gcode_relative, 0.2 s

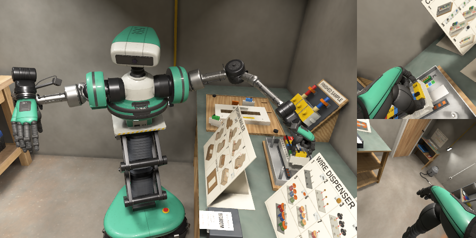R 431 -406 310, 0 0 -100, 100 0 0, 96, tips 15 -12 123, 21 106 124, 4 106 125, -13 107 122, -28 104 102. L 551 631 145, 2 -1 -100, -42 -91 0, 25, tips 15 -19 124, 15 -73 125, 7 -45 63, -10 -43 56, -22 -42 51. Base. Camera 1290 -161 826, -83 25 -49, 28 96 3

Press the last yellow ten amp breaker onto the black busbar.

T2 G91 G1 X-1.3 Y1.5 Z-26.2 A0.0 B0.0 C0.0 S10.3
